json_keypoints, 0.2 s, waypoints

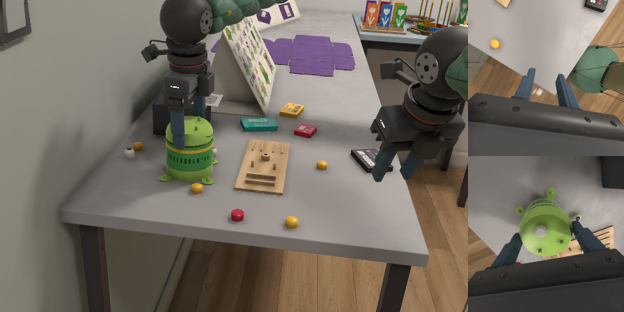R 895 -14 90, -3 -6 -100, -35 -93 7, 88. L 577 192 118, 6 -37 -93, -98 -18 0, 38. Camera 862 858 474, -6 -89 -45, -100 4 4
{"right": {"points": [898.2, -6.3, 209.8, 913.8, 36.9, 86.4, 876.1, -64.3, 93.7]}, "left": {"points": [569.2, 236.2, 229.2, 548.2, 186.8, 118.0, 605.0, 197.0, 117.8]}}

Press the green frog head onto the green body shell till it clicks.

{"right": {"points": [898.6, -4.7, 209.2, 912.5, 33.8, 86.1, 878.2, -58.1, 92.8]}, "left": {"points": [569.0, 236.4, 229.2, 548.0, 187.1, 118.1, 604.8, 197.3, 117.8]}}
